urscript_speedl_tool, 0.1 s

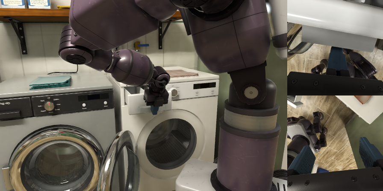R 279 -71 1123, 0 100 0, 48 0 88, 94. L 39 299 898, -12 93 36, 96 1 29, 0. Camera 1056, -1 25 97, 100 3 0

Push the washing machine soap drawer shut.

speedl(in_tool([0.000, 0.000, 0.000, 0.00, 0.00, 0.00]), a=5) # right
rq_move(0) # right
speedl(in_tool([0.159, 0.002, 0.067, 0.00, 0.00, 0.00]), a=5) # left
rq_move(255) # left
